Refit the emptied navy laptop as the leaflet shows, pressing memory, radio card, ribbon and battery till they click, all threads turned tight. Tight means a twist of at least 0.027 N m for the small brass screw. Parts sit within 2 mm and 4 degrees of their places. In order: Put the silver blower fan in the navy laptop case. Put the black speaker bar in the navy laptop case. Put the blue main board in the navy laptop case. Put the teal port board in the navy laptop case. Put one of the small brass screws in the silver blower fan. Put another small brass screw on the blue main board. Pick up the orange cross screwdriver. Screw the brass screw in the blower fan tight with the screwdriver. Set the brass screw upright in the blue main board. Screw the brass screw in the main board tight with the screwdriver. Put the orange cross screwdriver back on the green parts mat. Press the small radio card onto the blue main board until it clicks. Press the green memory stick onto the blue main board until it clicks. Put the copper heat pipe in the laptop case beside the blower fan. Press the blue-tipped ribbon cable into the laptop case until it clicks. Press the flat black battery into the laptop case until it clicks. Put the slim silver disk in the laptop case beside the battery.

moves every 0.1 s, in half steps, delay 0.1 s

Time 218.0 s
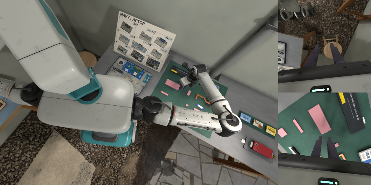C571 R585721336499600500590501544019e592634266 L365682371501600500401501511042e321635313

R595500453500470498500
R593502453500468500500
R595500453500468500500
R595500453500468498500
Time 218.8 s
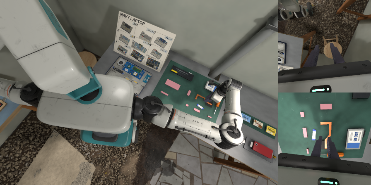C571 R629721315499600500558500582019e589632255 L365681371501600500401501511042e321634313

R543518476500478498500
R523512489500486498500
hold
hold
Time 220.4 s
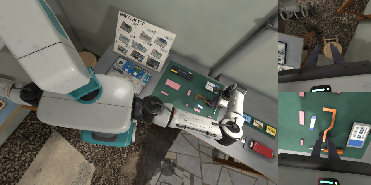C571 R635729312500600500548500588019e590633259 L365681371500600500401500511042e321634313

R500510502
hold
hold
R500500498500500502481
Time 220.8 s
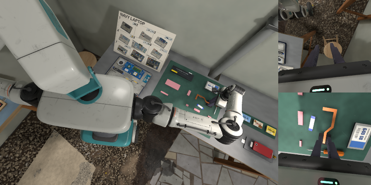C571 R635730312500600500548500588019e591633259 L365681371500600500401500511042e321634313

hold
hold
hold
hold
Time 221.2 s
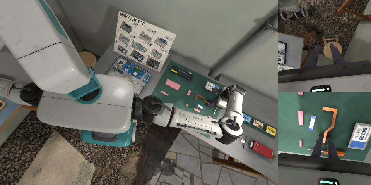C571 R635730312499600500548500588009e591633260 L365681371500600500401500511042e321634313

hold
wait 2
R500490500
R498478502
R488462505
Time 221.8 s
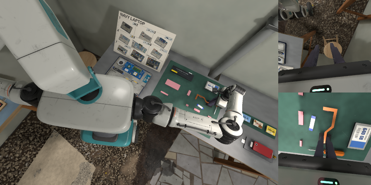C571 R635730312499600500548500588008e591633259 L365681371500600500401500511042e321634313

R473448514
R444456529500502500500
R420476539e495498486
R407492545e498506494
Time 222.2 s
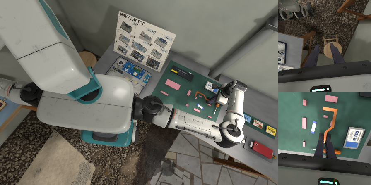C571 R628720316500600500549500587008e589631255 L365681371500600500401500511042e321634313

R405496547
R405500549
R405502549
R405500547
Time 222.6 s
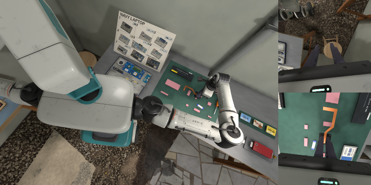C571 R607719326500600500549500587008e590632256 L365681371500600500401500511042e321635313

R405500547
R405500547500502502500
R405500547
R405500547
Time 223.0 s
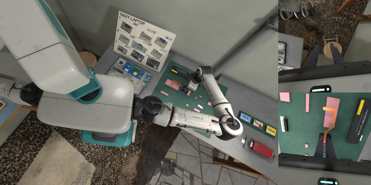C571 R587719336500600500550500587008e592633264 L365681371500600500401500511042e321635313

R405500547
R405500547
R405500547
R405500547
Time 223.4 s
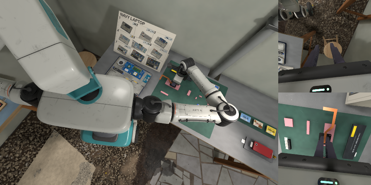C571 R565719346500600500550501587008e594637278 L365681371500600500401500511042e321635313

R405500547e491514592
R407500547e483512595
R407498549500502500500
R405500547
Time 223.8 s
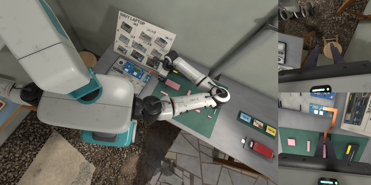C571 R545719357500600500550500587008e591641299 L365682371500600500401500511042e321635313

R405500547
R405500547502500502500
R405500547
R405500547
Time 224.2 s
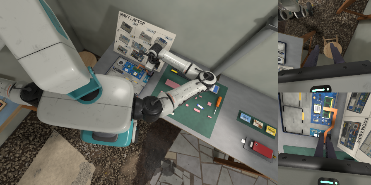C571 R524719367500600499551501586008e582645320 L365681371500600500401500511042e321635313

R405500547
R405500547e426506574
R407502547e424504566
R415508543502502502500e425506556
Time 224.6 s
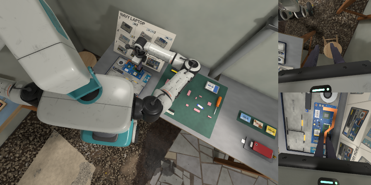C571 R503719377499600499551501586008e567648338 L365681371500600500401500511042e321635313

R428516536
R453526523
R475532513
R492520506
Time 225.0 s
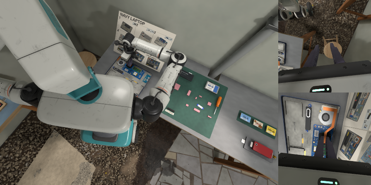C571 R487723385499600499551501586008e553650348 L364682371500600500401500511042e321635313

R498506500500500500500
hold
hold
R502504500
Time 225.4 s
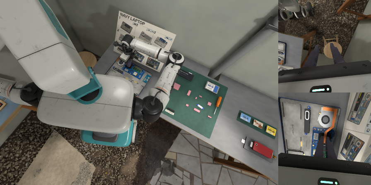C571 R486726385499600500552501586008e551652348 L365681371500600500401500511042e321635313

R502508500
R502508500
R500508500
R500508500
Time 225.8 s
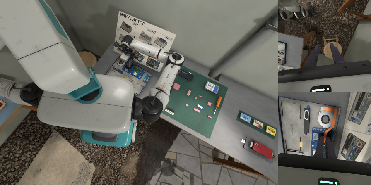C571 R486727385499600500552501586008e551652348 L365681371500600500401500511042e321635313

R500508500
R500508500
R500508500
hold
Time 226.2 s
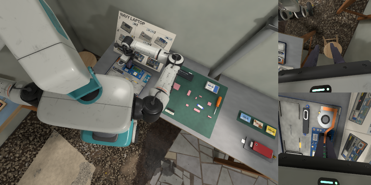C571 R486729386499600500551501586008e551653348 L365681371500600500401500511042e321635313

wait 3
R500502498500500500510
R500502498500500500507
hold
hold
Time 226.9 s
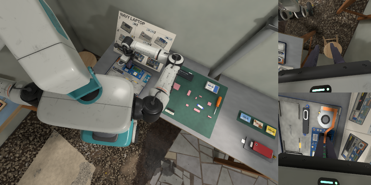C571 R486729385499600500551501586018e551653348 L365681370500600500401500511042e321635313

R502496502
R502486500500500498500
R510470495
R527458484500502500500
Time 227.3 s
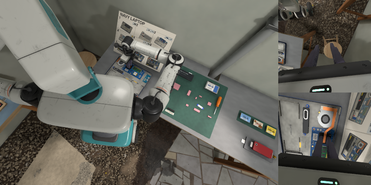C571 R487727385500600500551500586015e552652348 L365682371500600500401500511042e321635313

R552462469500504500510
R575480454
R589492447
R593498445498502500500
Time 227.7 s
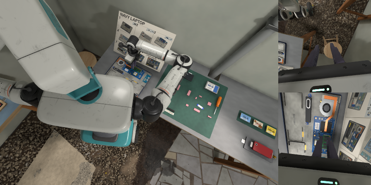C571 R497721379500600500553500585015e562649342 L365682371501600500401501511042e321635313

R591500443
R591502443498502500500
R593502443
R593500445500502500500
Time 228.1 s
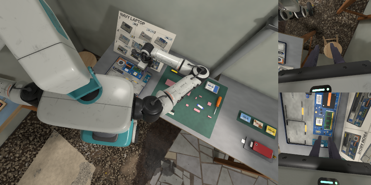C571 R518721367499600500554500584025e580647324 L365682371501600500401501511042e321635313

R593500445
R593500443498502498500
R591500443498504498500
R593500445
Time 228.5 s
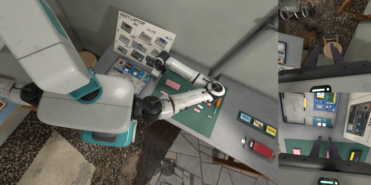C571 R538721354499600501555500583025e591643301 L365681371501600500401501511042e321635313

R593500445
R593500445498502500500
R593500445
R593500443500502500500
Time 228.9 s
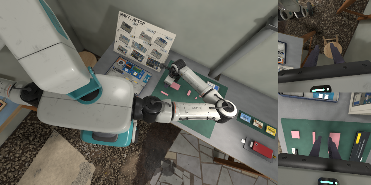C571 R561720341499600500557500582025e593635272 L365681371501600500401501511042e321635313

R593500443500502498500e485480415
R591500445500504498500e480486425
R591500447e480486437
R593500443498502500500e479486445
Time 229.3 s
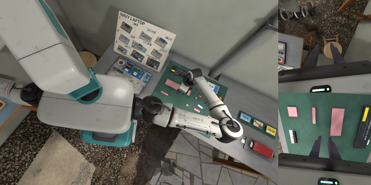C571 R582720328500600501559500581025e589631255 L365682371501600500401501511042e321635313

R593500443
R593500443
R591500447500502498500
R587504449e491498481
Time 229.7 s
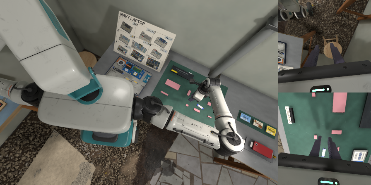C571 R602720316499600500559500580025e585628246 L365681371501600500401500511042e321635313

R575510454500502498500e495504488
R556516467500502498500e498504496
R533516480
R512508493
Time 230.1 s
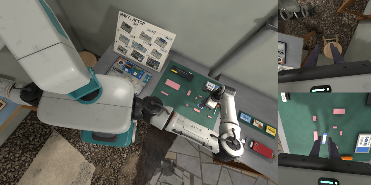C571 R616723308500600501561500580025e584629245 L365682370500600500401500511042e321635313

hold
hold
R498520502
R498540502498502502500
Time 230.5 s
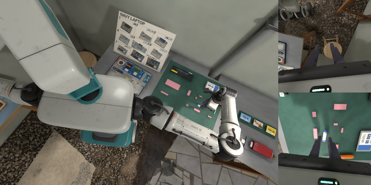C571 R618724307500600500561500580025e585629245 L365681371501600500401500511042e321635313

R500538500
R500526498500500500500
R498516500
R500510500
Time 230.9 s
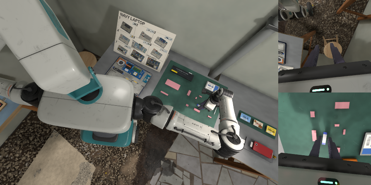C571 R617731307499600500561501579025e586630248 L365681371500600500401500511042e321635313

hold
hold
R500498500500500500497
hold
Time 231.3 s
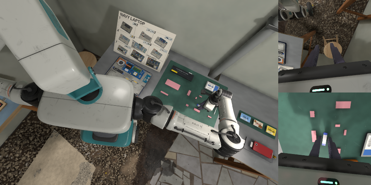C571 R617732307500600500561501579025e586630248 L365681371500600500401500511042e321635313

R500500500
hold
R500500500500500500497
hold
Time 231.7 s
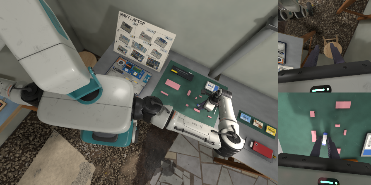C571 R617732307499600500561501579019e586630248 L365681371500600500401500511042e321635313

R500500500500500500497
hold
R500500500500500500497
hold
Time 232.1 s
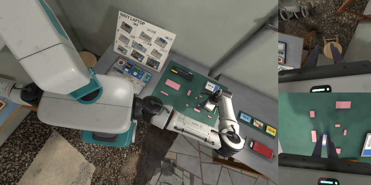C571 R617732307499600500561501579014e586630248 L365681371500600500401500511042e321635313

R500500500500500500497
hold
R500500500500500500497
hold
R500500500500500500497
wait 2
R500492500
R498480502
R490458503
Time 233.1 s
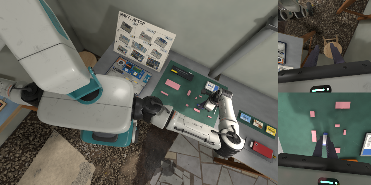C571 R617731307500600500561501579014e586630248 L365681371500600500401500511042e321635313

R477442511e489494479
R450450525500498500500e493498486
R423468542e500498500
R409484547500498500500e505500510
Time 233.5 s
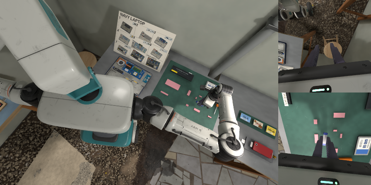C571 R609720311500600500560500580014e584629245 L365681370500600500401500511042e321635313

R405496549e511506521
R405500551500498502500e516508533
R405500551500496502500e520510543
R405500549e521514551
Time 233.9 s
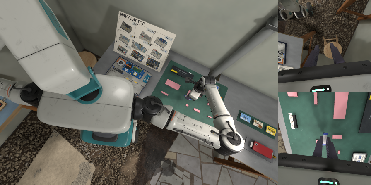C571 R586719323500600500559500581014e588630252 L365681371500600500401500511042e321635313

R405500547e521516555
R405502549500498502500e520520567
R405500549
R405500549500498500500
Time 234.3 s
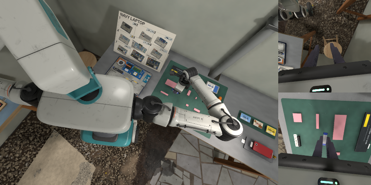C571 R568719332500600499558501582014e591633262 L365682370500600500401500511042e321634313

R405500549500498500500
R405500549500498502500
R405500549500498502500
R405500549
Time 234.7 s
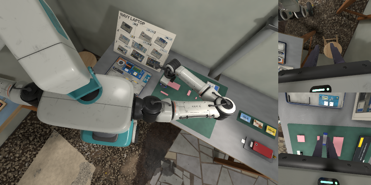C571 R547719343500600499556501583014e594639283 L365681371500600500401500511042e321635313

R405500549500498500500e478522611
R405502549e466520612
R407504549502496500500e456516608
R415512543e453520591
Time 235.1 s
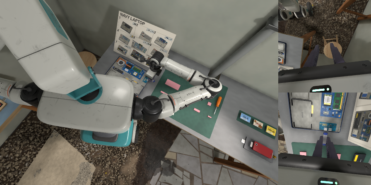C571 R526720354500600499555501583014e588644309 L365682371500600500401500511042e321635313

R428522538500498502500
R455534523
R479536511
R494524502
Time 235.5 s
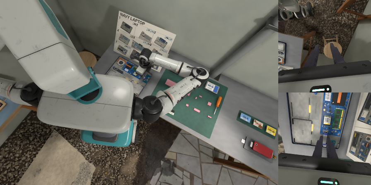C571 R513725360500600498554502584014e578649325 L365682371500600500401500511042e321635313

hold
hold
hold
hold
R502504500502498500500
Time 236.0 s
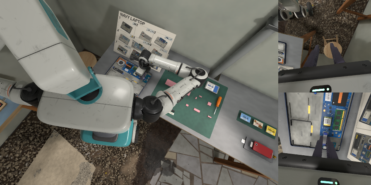C571 R512727361500600499554501584014e578651325 L365681371500600500401500511042e321635313

R502506502
R500508500
R500508500
R500506500
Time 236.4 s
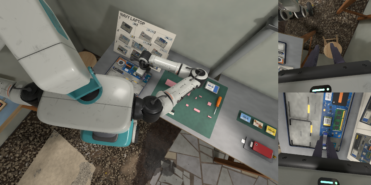C571 R512729361500600500553501585014e578651325 L365681371500600500401500511042e321635313

R500504500
hold
R500502500
hold
hold
R500502500500500500506
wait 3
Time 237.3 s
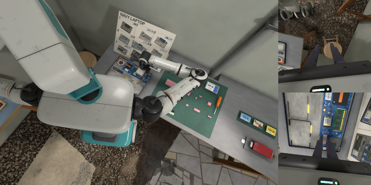C571 R512729361500600500553500585014e578651325 L365681371500600500401500511042e321635313

hold
hold
R500494500
R500484502
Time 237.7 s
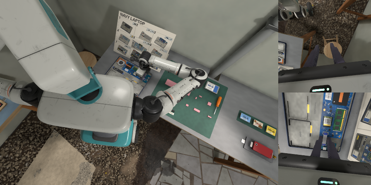C571 R512729361500600500553501585020e578652325 L365681371500600500401500511042e321635313

R500484502502500500481
R500492500
hold
hold
